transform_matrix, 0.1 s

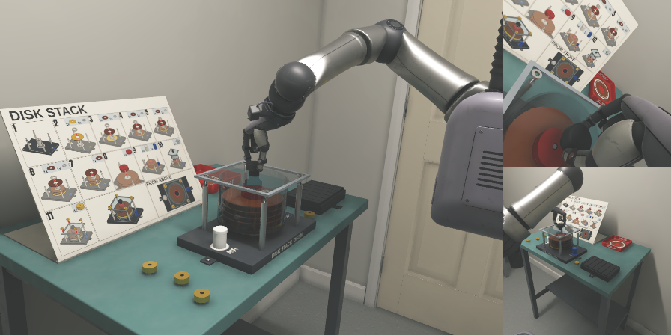R 473 34 167, 0 -1 -100, 91 -41 0, 17, tips 14 19 104, 13 60 105, 5 38 52, -8 36 46. Base. Camera 33 727 388, 52 -81 -27, -83 -55 5
matrix: 0.406 0.914 -0.003 0.473 0.914 -0.406 -0.008 0.034 -0.008 0.001 -1.000 0.167; gripper: 0.017; thumb: 0.014 0.019 0.104; index: 0.013 0.060 0.105; middle: 0.005 0.038 0.052; ring: -0.008 0.036 0.046
base: 0.000 0.000 0.000

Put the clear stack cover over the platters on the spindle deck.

matrix: 0.406 0.914 -0.002 0.473 0.914 -0.406 -0.007 0.033 -0.007 0.001 -1.000 0.164; gripper: 0.002; thumb: 0.016 0.042 0.097; index: 0.016 0.038 0.097; middle: 0.005 0.037 0.053; ring: -0.008 0.036 0.047
